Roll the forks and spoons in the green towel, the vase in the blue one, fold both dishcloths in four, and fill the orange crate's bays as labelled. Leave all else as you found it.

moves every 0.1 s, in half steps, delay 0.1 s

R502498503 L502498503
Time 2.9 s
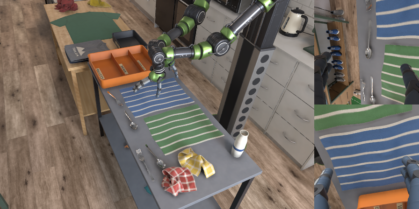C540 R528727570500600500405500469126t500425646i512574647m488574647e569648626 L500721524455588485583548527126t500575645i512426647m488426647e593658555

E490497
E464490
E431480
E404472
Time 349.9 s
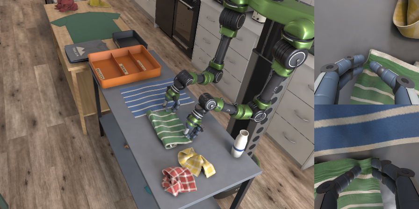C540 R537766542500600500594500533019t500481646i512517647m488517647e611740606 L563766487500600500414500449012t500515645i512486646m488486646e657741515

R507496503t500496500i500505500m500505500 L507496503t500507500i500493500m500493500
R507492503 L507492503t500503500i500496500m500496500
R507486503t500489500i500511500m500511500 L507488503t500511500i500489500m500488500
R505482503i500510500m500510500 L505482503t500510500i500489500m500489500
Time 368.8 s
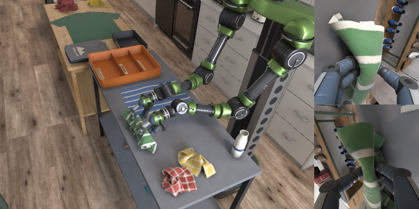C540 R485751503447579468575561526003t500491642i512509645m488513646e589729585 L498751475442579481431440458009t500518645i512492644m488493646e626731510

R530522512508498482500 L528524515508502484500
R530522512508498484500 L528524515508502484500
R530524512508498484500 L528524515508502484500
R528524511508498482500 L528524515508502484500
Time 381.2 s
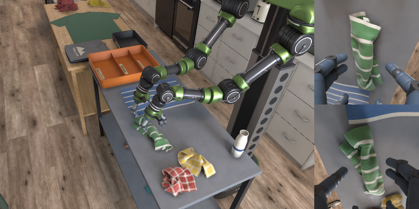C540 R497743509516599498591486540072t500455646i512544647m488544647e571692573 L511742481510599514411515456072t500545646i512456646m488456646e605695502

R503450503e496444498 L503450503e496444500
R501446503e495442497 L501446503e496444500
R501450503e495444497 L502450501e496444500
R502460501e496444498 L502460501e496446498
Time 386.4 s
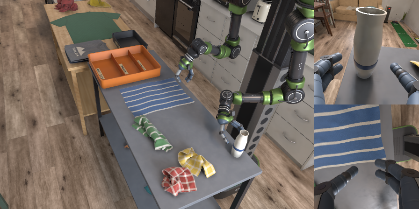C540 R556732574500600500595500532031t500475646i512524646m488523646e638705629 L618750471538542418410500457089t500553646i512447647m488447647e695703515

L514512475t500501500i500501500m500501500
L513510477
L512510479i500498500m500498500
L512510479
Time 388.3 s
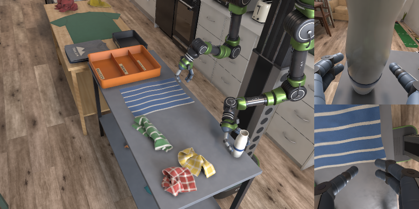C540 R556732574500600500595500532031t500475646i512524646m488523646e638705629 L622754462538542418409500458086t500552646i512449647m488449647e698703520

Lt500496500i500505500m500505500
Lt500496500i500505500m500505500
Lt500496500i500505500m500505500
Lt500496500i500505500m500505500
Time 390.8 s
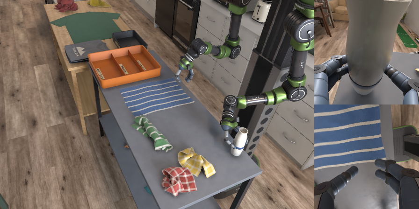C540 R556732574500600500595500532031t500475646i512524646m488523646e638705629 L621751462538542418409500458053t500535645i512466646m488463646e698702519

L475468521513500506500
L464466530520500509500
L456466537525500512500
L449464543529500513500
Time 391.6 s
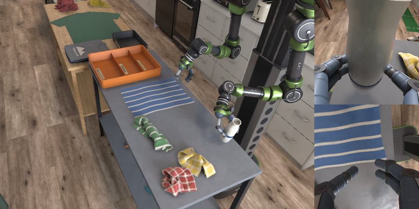C540 R556732574500600500595500532031t500475646i512524646m488523646e638705629 L607740473532565431409500458053t500535645i512466646m488463646e692704518

L446480545532500517500
L447490548533500515500
L446498550533500515500
L446502550533500515500
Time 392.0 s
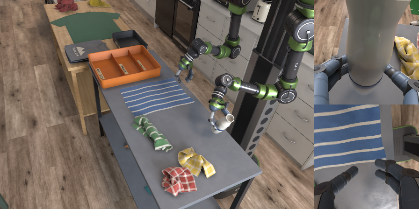C540 R556732574500600500595500532031t500475646i512524646m488523646e638705629 L597737482525580446409500458053t500535645i512466646m488463646e685706518

L446506550533500515500
L447506548534500516500
L447508548534500516500
L447508548534500518500
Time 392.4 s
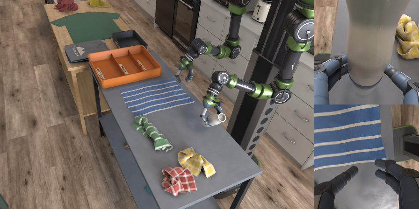C540 R556732574500600500595500532031t500475646i512524646m488523646e638705629 L587739491517592464409500458053t500535645i512466646m488463646e678707518

L446508550532500517500
L448506551532500517500
L446506550534500516500
L447508548534500516500
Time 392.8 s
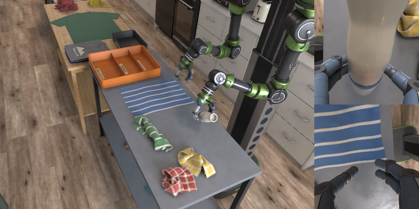C540 R556732574500600500595500532031t500475646i512524646m488523646e638705629 L577741500508598483409500457053t500535645i512466646m488463646e673707518

L447508548534500516500
L447508548532500517500
L447508548532500517500
L447508548532500517500
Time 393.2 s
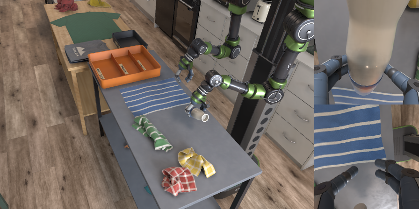C540 R556732574500600500595500532031t500475646i512524646m488523646e638705629 L567743509498600504410500457053t500535645i512466646m488463646e668707518

L447508548534500516500
L449510549534500516500
L447510548534500516500
L450508545530500516500
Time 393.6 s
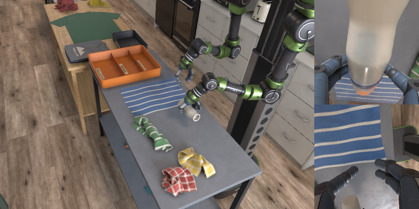C540 R556732574500600500595500532031t500475646i512524646m488523646e638705629 L557745519489596524410500457053t500535645i512466646m488463646e664707518

L465504532521500512500
hold
hold
hold
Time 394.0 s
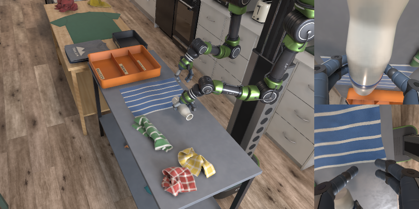C540 R556732574500600500595500532031t500475646i512524646m488523646e638705629 L550746525482591538409500457053t500535645i512466646m488463646e661706517

hold
hold
hold
B500494500
Lt500481496 B500484500
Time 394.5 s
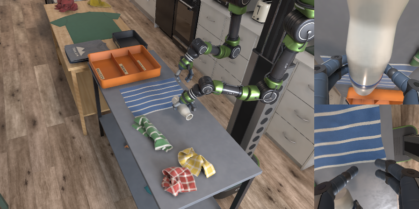C540 R556732574500600500595500532031t500475646i512524646m488523646e638705629 L550746525482591538410500457053t500535645i512466646m488463646e661706517

B500472500
B500461500
B500452499
B500446499
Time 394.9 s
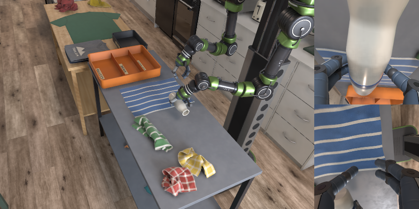C540 R551732586500600500595500532031t500475646i512524646m488523646e633705639 L544746537482591538410500457053t500535645i512466646m488464646e657706527

B499442499
B499440500
B500440500
B500442500
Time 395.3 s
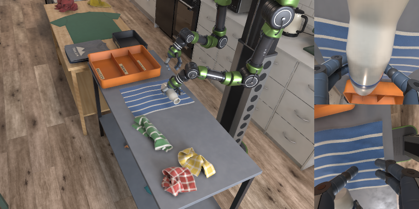C540 R540732610500600500595500532031t500475646i512524646m488523646e623705662 L533746562482591538409500458053t500535645i512466646m488464646e646706551

B500446499
B500453499
B500462500
B500472500
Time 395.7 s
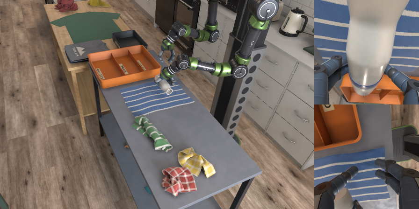C540 R530732632500600499595500532031t500475646i512524646m488523646e613705684 L523746583482591538409500458053t500535645i512466646m488464646e636706572

B500483500
B500493500
hold
hold
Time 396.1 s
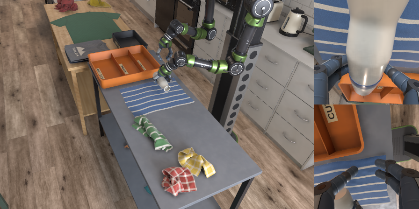C540 R528732637500600499595500532031t500475646i512524646m488523646e609705692 L521746588482591538409500458053t500535645i512466646m488464646e633706580

hold
hold
L500500504
L498514499
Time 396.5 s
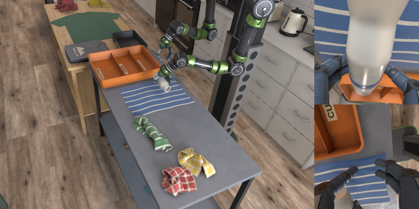C540 R528732637500600500595500532031t500475646i512524646m488523646e610705691 L521746588482591538409500458053t500535645i512466646m488464646e633706580

L495532496
L494544493500502500500
L493548492499502502500
L494546493499502502500
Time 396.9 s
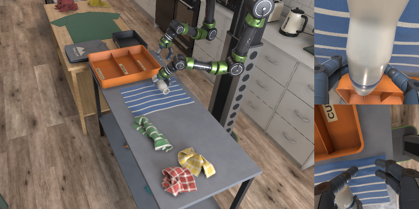C540 R528732637500600500595500532031t500475646i512524646m488523646e610705692 L520752587482591538409500458053t500535645i512466646m488464646e632706580

L495542496
L497534497
L499528497
L501522498
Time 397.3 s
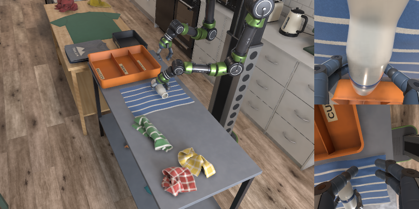C540 R528732637500600500595500532031t500475646i512524646m488523646e610705692 L519760586482591538409499459053t500535645i512466646m488464646e631706580

L501518498
L502514501
L502510501
L502506501
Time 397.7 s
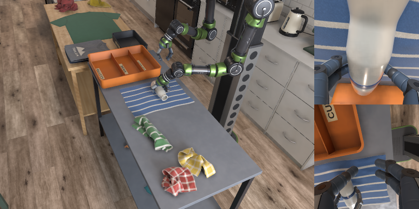C540 R528732637500600500595500532031t500475646i512524646m488523646e610705692 L519763586482591538409499459053t500535645i512466646m488464646e631706580

L502506501
hold
hold
hold
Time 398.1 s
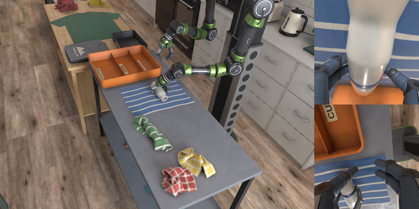C540 R528732637500600500595500532031t500475646i512524646m488523646e610705692 L519764586482591538409499459053t500535645i512466646m488464646e631706580

hold
hold
L503496499
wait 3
L503498499
hold
L503500499
hold
L502500501
hold
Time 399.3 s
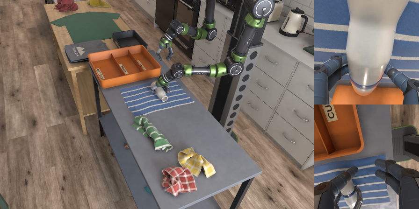C540 R528732637500600500595500532031t500475646i512524646m488523646e610705692 L519765586482591538409499459053t500535645i512466646m488464646e631706580

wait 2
L502498501t500491499i500509499m500509499
Lt500501500i500501500m500501500
Lt500501500i500499500m500498500
Lt500502500i500497500m500497500
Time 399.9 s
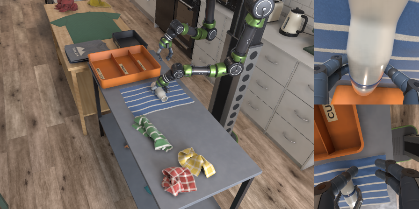C540 R528732637500600500595500532031t500475646i512524646m488523646e610705692 L519765586482591538409499459055t500536645i512466647m488463646e631706580

Li500498500
hold
Lt500501500i500498500m500499500
Lt500502500m500500501
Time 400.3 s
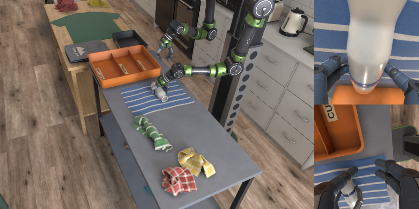C540 R528732637500600500595500532031t500475646i512524646m488523646e610705692 L519765586482591538409499459060t500539645i512462647m488461646e631706580

Lt500504500i500496500m500499500
Lt500503500i500497500m500499500
hold
hold
Lt500502500i500498500m500498500
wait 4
R507502499t500503499i500499500m500499500 L503490499t500503500i500497500m500497500
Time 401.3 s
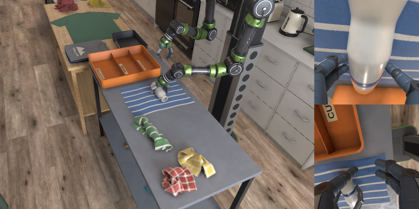C540 R528732637500600500595500532031t500475646i512524646m488523646e610705692 L519765586482591538409499459068t500543645i512458647m488458647e631706580

R511506494500498500500t500509497i500494498m500494498 L503482497
R516508494t500504499i500498500m500498500 L503476497
R517510492500498500500t500509497i500492498m500493498 L503474497
R517510492500498500500t500496502i500502501m500502501 L506472496
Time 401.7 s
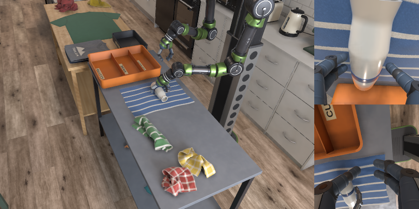C540 R529733636500600500594500533022t500481644i512520645m488520645e610705692 L519763586482591538409499459073t500546645i512456647m488456647e631706580

R517512492500496500500i500502501 L508472493498500499500t500495500i500504500m500504500
R519516493500496500500 L513470491495500497500i500510500m500510500
R521520492500496500500 L517466486493500497500t500495500i500505500m500505500
R522524490 L523464484492498494500t500495500i500505500m500505500
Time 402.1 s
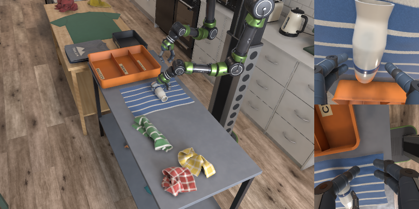C540 R532735635500600500594500534026t500478645i512521646m488521646e611705694 L520758584482591537409499459067t500543645i512459647m488459647e632706580

R522524490500496500500 L526462481490498493500t500495500i500504500m500504500
R522526490 L531466481488498492500t500499500i500501500m500501500
R521526492500496500500 L535470481487498494500t500495500i500504500m500504500
R519524493 L545482483487498494500t500497500
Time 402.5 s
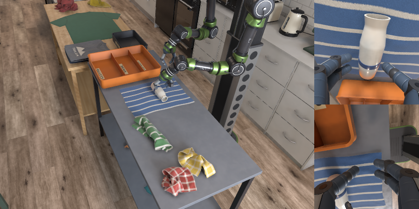C540 R536740633500600500593500536027t500477646i512521646m488522646e613704697 L524751581485594531409500458057t500538645i512464647m488464647e634707580

R516522494499496502500 L555492486487500494500t500489500i500512500m500512500
R512522497 L562500489488500492500t500488500i500512500m500512500
R512522497 L569506490488500492500t500497500i500502500m500502500
R512522499500498500500 L571510489487500494500t500491498i500507498m500507498
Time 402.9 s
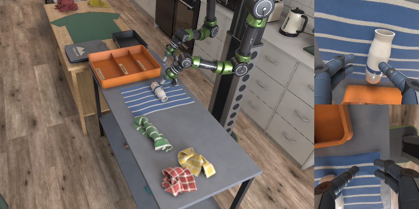C540 R538744632500600500592500538027t500477646i512521646m488522646e614703700 L533749578489597523410500457039t500529645i512473647m488473647e641707580

R512522499 L571512489487500494500t500497500i500504500m500504500
R512520499500498500500 L571512489487500494500t500495499i500505499m500505499
R512520499500498500500 L571510489487500494500t500490497i500509498m500509498
R510520498500496500500 L573510490485500493500t500498500i500502500m500502500
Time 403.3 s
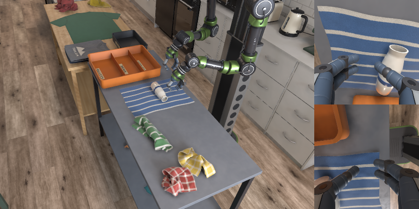C540 R540748631500600500592500539027t500477646i512521646m488522646e614703701 L545752576492598516410500457028t500523645i512478646m488478646e651706581

R512522499 L573510490485500493500t500493498i500506499m500506499
R512522499 L573512490488500492500t500505503i500496502m500496502
R512520499500498500500 L571512489488500492500t500505502i500496501m500496501
R510520498 L571512489487500494500
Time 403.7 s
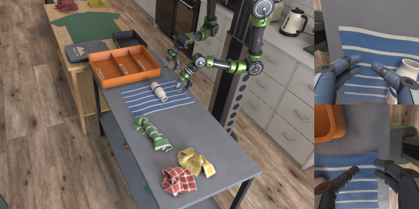C540 R542752631500600500591500541027t500477646i512521646m488522646e615702703 L558754574496600508410500457018t500518643i512483645m488483645e662704582

R510520498500496500500 L566510491487500494500
R507514499 L547506493491500496500
hold
hold
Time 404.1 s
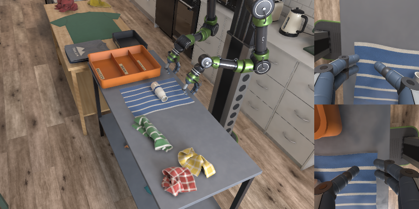C540 R543756631500600500591500543027t500477646i512521646m488522646e615702704 L570755571499600501410500457028t500523645i512478646m488478646e672702581

hold
hold
hold
hold
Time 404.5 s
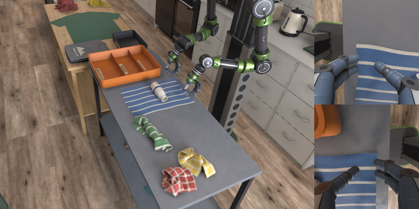C540 R543756631500600500590500543027t500477646i512521646m488522646e615702704 L570756571500600500410500457028t500523645i512478646m488478646e673701581

R501500498 L502502501
hold
R501500498
hold
hold
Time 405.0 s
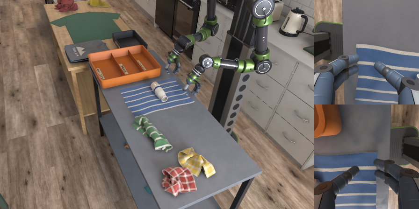C540 R543756630500600500590500543027t500477646i512521646m488522646e615702704 L570756571500600500410500457028t500523645i512478646m488478646e673701581

R501510498 L500510500
R501522498 L501522498
R502532496 L500532496
R502534496 L500534496
R502532496 L500532496
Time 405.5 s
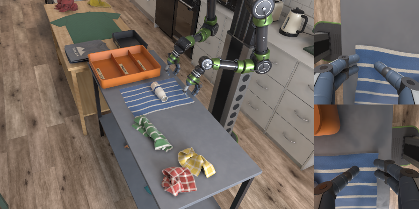C540 R543759630500600500590500543027t500477646i512521646m488522646e614702703 L570759571500600500410500457028t500523645i512478646m488478646e673702582

R501530498 L501530498
R501524498 L501526498
R500522500 L501520498
R500516500 L503516499
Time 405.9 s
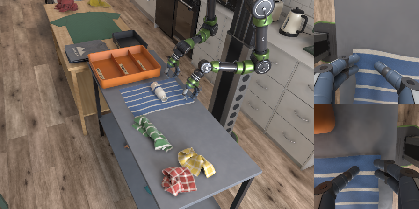C540 R543765629500600500590500543027t500477646i512521646m488522646e614702703 L570765570500600500410500457028t500523645i512478646m488478646e672702582

R500514500 L502514501
R502512501 L502514501
R502512501 L500512500
L500508500
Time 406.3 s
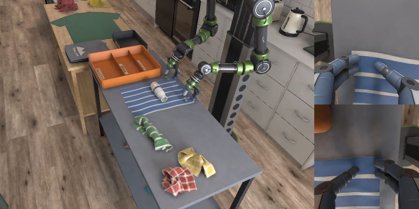C540 R543768629500600500590500543027t500477646i512521646m488522646e614703703 L570768570500600500410500457028t500523645i512478646m488478646e672702582

hold
R502504501
hold
Rt500499500
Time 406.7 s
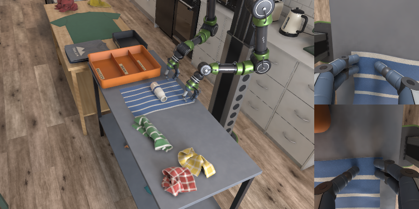C540 R543768629500600500590500543027t500477646i512521646m488522646e613703703 L570768570500600500410500457028t500523645i512478646m488478646e672702582

Ri500501500 Li500500501
Rt500500499 Lt500498500i500502501m500502501
R500504500t500508498i500494499m500494499 Lt500490497i500506498m500506498
R498504499t500517494i500487496m500488496 L498502499t500481492i500514495m500514495
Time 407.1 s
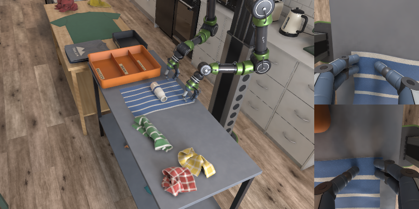C540 R543768629500600500590500543027t500477645i512521646m488522646e613703703 L570768570500600500410500457027t500523645i512478647m488478646e672702582

R496502498t500524489i500481493m500482493 L496502498t500474488i500520492m500520492
R495502497t500521490i500483494m500483494 L495500497t500481491i500516494
Rt500513494i500488496m500488496 Li500511497m500511497
R496498498t500487508i500508505m500509505 L496498498t500513508i500491505m500491505
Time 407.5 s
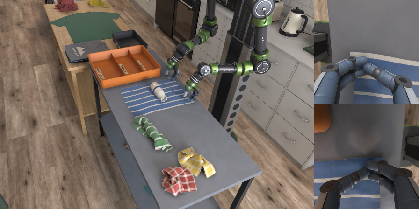C540 R543769629500600500590500543000t500499636i512506641m488506641e613703702 L570769570500600500410500457000t500501637i512494641m488494641e671702582

R496498498t500493506i500503503m500504503 L496498498t500507505i500496503m500496503
R496498498t500489507i500506504m500507504 L496500498t500510506i500494503m500494503
R496500498t500502500i500497500m500497500 L496500498t500497499i500504499m500504499
R496500498t500498503i500501502m500499502 L496500498t500504503i500498502m500498502
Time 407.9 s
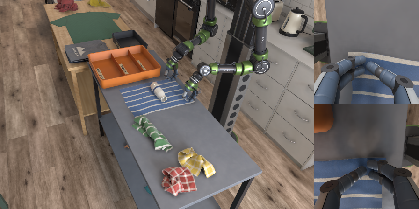C540 R542769629500600500590500543002t500491643i512509645m488511645e613703701 L569769570500600500410500457002t500509642i512490644m488490644e670702582

R496502498t500505498i500497499m500497499 L496500498t500498500i500502500m500501500
R496500498t500514494i500490496m500490496 L496500498t500503503i500498502m500498502
R496502498t500522487i500482492m500483492 L496500498t500499502i500502502m500502502
R496500498t500517490i500485493 Lt500499502
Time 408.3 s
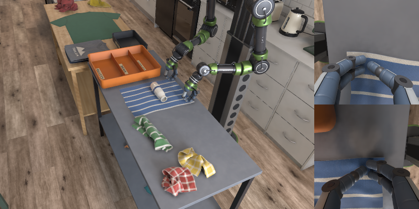C540 R541769628500600500590500543000t500495642i512506644m488507644e612703701 L568769569500600500410500457002t500509644i512491645m488490645e670702582

Rt500514491 L498502499t500497501i500503501m500504501
Rt500493505i500503503m500504503 Lt500495500i500505500m500505500
Rt500495505i500502503m500502503 Lt500495500i500505500m500506500
Ri500500503m500501503 Lt500495500i500505500m500506500
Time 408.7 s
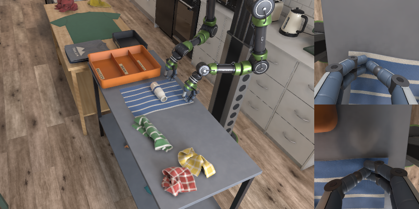C540 R541769628500600500590500543000t500498641i512504644m488504644e612703700 L567768569500600500410500457000t500507646i512493647m488493647e669703582

Rt500500502i500498501m500498501 Lt500497499m500504499
Rt500502501i500497501m500497501 Lt500488494i500510496m500510495
Rt500503501i500497501m500496501 Lt500479488i500517491m500517491
Rt500502500i500499500m500499500 Lt500473483i500521488m500521488
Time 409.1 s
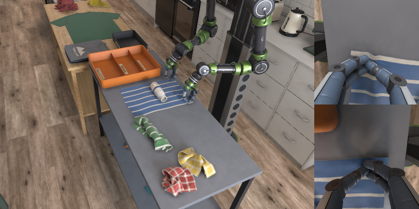C540 R541768628500600500590500543000t500495645i512503646m488504646e612703700 L567768569500600500410500457000t500505646i512496647m488497647e669703582

Rt500512493i500490495m500490495 Lt500475484
R500500500t500522487i500482491m500482491 L500500500t500477485
Rt500525483i500479488m500479488 Lt500479486
Rt500524485m500480489
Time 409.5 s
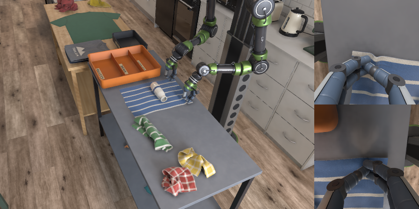C540 R541768628500600500590500543000t500498644i512502646m488502646e612703700 L568768569500600500410500457000t500500643i512499646m488499646e669703582

Rt500522486
hold
Li500518490
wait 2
Rt500494502i500504501m500503501
Ri500505501m500504501
